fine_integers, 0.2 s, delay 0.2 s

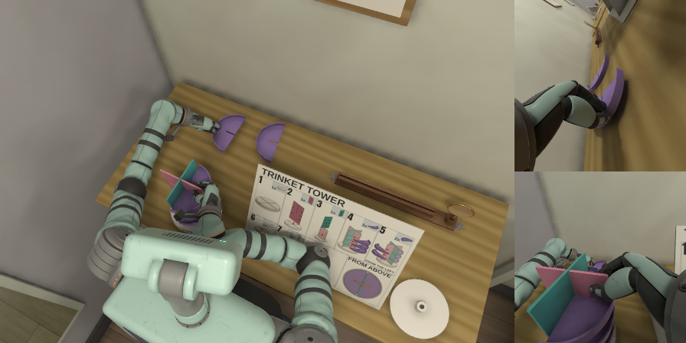R 329 217 207, 13 76 -63, 99 -9 9, 0, tips 14 33 104, 22 44 106, 6 44 106. L 601 360 34, 33 -9 -94, -30 93 -19, 0, tips 13 -34 104, 19 -43 106, 5 -44 105. Base. Camera 30 -207 1222, 37 26 -89, 47 -88 -6
32917,21727,20701,-17779,-16850,-9254,0,1401,3293,10386,2220,4390,10550,620,4397,10576,60123,36041,3375,-4817,27775,-2043,0,1298,-3379,10391,1882,-4337,10586,458,-4441,10461,0,0,0

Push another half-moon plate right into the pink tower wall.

32831,21769,20347,-17774,-16872,-9235,0,1682,6029,8924,1635,2904,9789,326,2812,9672,55802,38070,8892,-5229,27220,-1666,0,1810,-6195,8911,1536,-2790,9858,450,-3252,9696,-3,2,1
